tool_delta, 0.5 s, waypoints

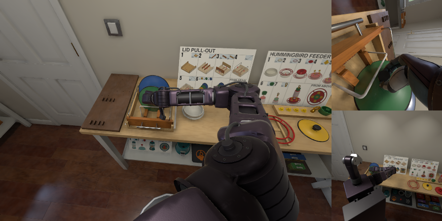R -73 517 471, 16 77 62, -98 4 20, 22, tips 11 21 104, 18 58 106, 5 54 105, -9 36 47, -18 35 43. Base. Head -40 51. Camera 630, 0 78 62, 100 0 0

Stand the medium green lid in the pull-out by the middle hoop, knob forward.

R501500502500503499485t502510498i500492498m500497499r500500500l500500500 B500500500 E500500
